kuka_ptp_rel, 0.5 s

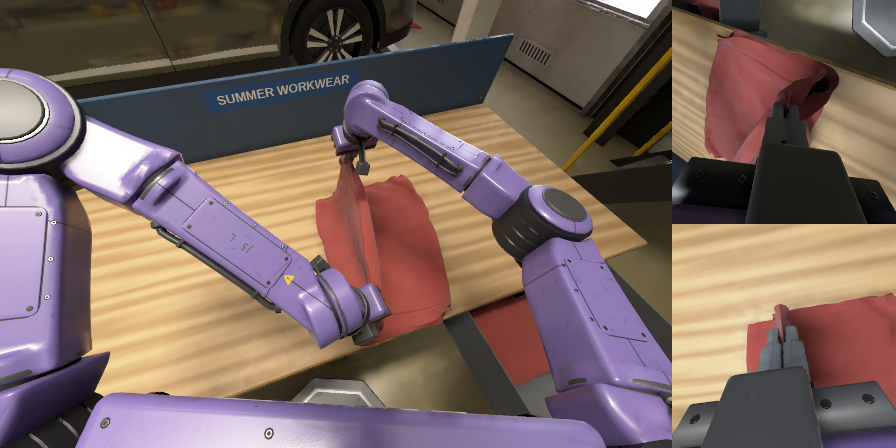R joints 85 11 101 64 -87 -89 58, 674 2 1005, 41 15 -90, 35 -94 0, 6. L joints 120 16 66 139 -95 -57 -9, 282 -57 960, 24 -37 -89, -34 83 -44, 4. Torso joints 765. Base. Head 3 54. Camera 123 4 1471, 58 3 -81, 5 -100 0

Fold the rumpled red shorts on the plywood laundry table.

R: PTP_REL {A1 0.24, A2 -0.94, A3 -0.35, A4 -0.91, A5 0.05, A6 0.35, A7 -0.23}
R: GRIP(4.6)
L: PTP_REL {A1 0.29, A2 0.28, A3 -0.09, A4 0.26, A5 0.07, A6 -0.14, A7 0.59}
L: GRIP(5.4)
SET_base({forward 0.0, left 0.0, turn_left 0.04})
